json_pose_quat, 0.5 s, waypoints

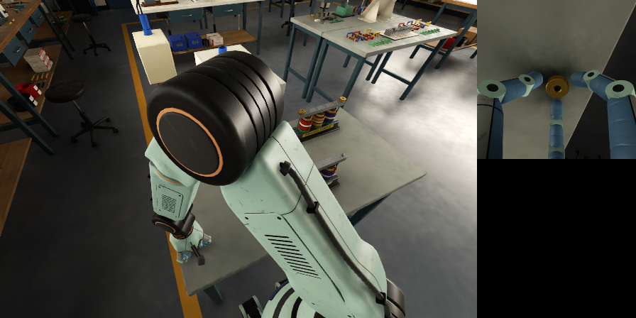R 294 230 20, 0 -1 -100, 31 95 -1, 39, tips 0 -28 147, 24 14 146, -24 14 146. Base. Camera 43 178 709, 59 -27 -76, -42 -91 0
{"arm": {"position": [0.294, 0.230, 0.020], "rotation": [0.001, -0.155, -0.988, 0.005], "gripper": 0.039, "thumb": [0.000, -0.028, 0.147], "index": [0.024, 0.014, 0.146], "middle": [-0.024, 0.014, 0.146]}, "base": [0.000, 0.000, 0.000]}

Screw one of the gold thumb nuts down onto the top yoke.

{"arm": {"position": [0.294, 0.229, 0.018], "rotation": [0.001, -0.155, -0.988, 0.004], "gripper": 0.030, "thumb": [0.000, -0.021, 0.145], "index": [0.017, 0.010, 0.144], "middle": [-0.017, 0.010, 0.144]}}
